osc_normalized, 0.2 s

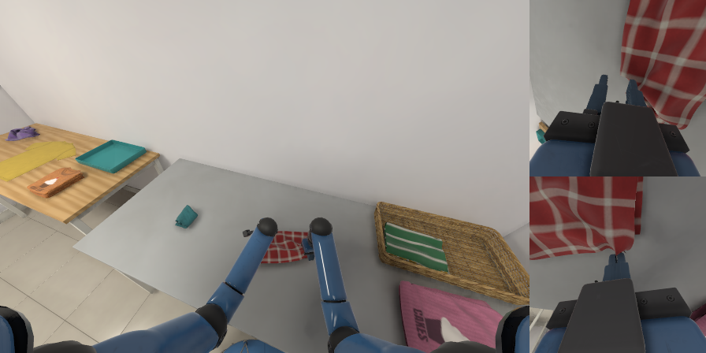R 458 -204 867, -2 -1 -100, 14 -99 0, 2. L 575 -9 883, 47 0 -88, -88 0 -47, 34. Base. Head 0 42. Camera 114 0 1656, 74 0 -67, 0 -100 0

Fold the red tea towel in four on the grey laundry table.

[0.045, -0.029, 0.120, -0.010, -0.053, 0.195, 0.93, 0.000, 0.000, 0.000, 0.000, 0.000, 0.000, 0.27, 0.000, 0.000, 0.000, 0.000, 0.000]
